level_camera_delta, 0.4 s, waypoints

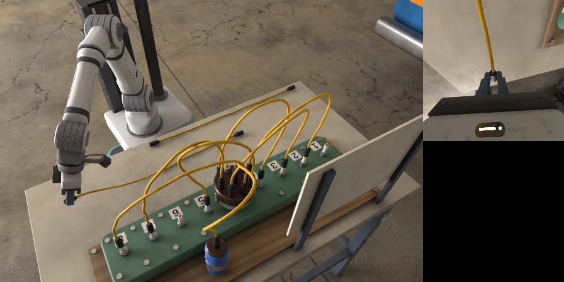R -431 798 483, -30 93 -23, 35 -12 -93, 15. Base. Camera 867, -2 76 65, 100 3 0

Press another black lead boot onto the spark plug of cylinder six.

R579467482493526457486 B500500500
